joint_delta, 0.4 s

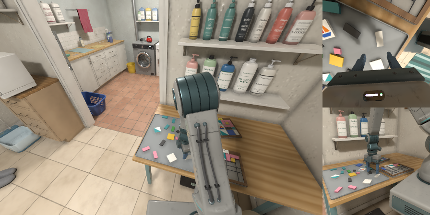R joints -27 30 -24 130 29 24 56, 435 42 61, 0 0 -100, -97 -23 0, 62. Torso joints 486. Base. Camera 10 155 749, 78 4 -62, 5 -100 0

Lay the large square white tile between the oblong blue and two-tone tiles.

R451514553503485468471500 B500500500
